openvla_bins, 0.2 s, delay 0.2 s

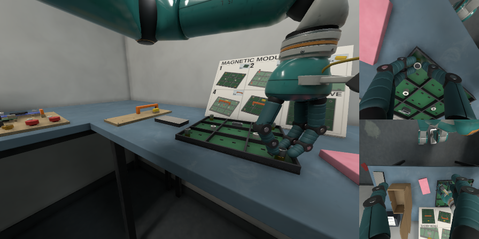R 232 -136 -47, 0 96 27, -84 -14 52, 126, tips 0 -75 146, 12 74 147, -12 74 147. L 186 51 220, 0 96 27, -100 3 -9, 10, tips 0 14 145, 12 -14 146, -12 -13 146. Base. Head 33 16. Camera 941, 0 -96 -27

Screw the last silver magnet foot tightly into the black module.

128 128 128 128 128 128 255 128 128 128 128 128 128 128 128 128 129 128 128 128 44 104 36 128 129 128 128 127 128 128 127 128 128 128 128 128 128
